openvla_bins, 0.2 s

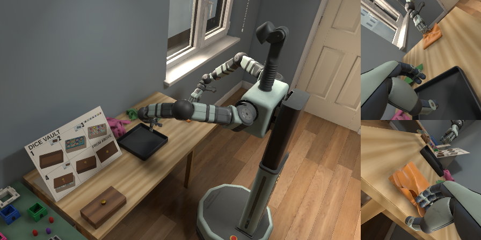R 97 -101 2030, -20 86 48, -63 26 -73, 31, tips 13 17 104, 18 61 105, 3 61 105, -10 61 102. L -151 40 1634, -6 73 68, -25 65 -72, 44, tips 13 -11 104, 20 -68 105, 5 -68 105, -9 -34 55. Base. Camera 1194, 8 -78 -62

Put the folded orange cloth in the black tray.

134 119 129 128 134 132 98 128 128 128 128 128 128 128 128 128 128 128 128 128 128 128 128 128 128 140 128 128 128 128 128 128 128 128 128 128 128 128 128 128 128
